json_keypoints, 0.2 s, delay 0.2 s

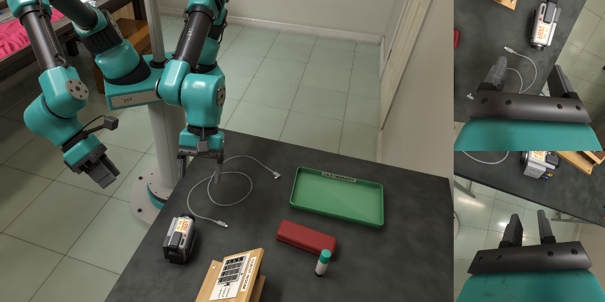R 738 -234 153, 47 48 -74, 88 -21 42, 29. L 801 -30 161, 37 -20 -91, -43 -90 2, 74. Camera 1361 -145 743, -71 23 -67, 30 95 0
{"right": {"points": [681.9, -292.0, 242.4, 716.3, -229.3, 142.9, 760.0, -239.4, 163.9]}, "left": {"points": [756.2, -5.6, 269.6, 780.5, -72.3, 162.1, 821.2, 12.4, 159.8]}}

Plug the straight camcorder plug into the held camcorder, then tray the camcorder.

{"right": {"points": [682.3, -292.6, 242.5, 716.6, -229.6, 143.1, 760.2, -239.8, 164.0]}, "left": {"points": [768.0, -39.8, 217.4, 795.3, -108.3, 111.7, 840.2, -25.7, 111.6]}}
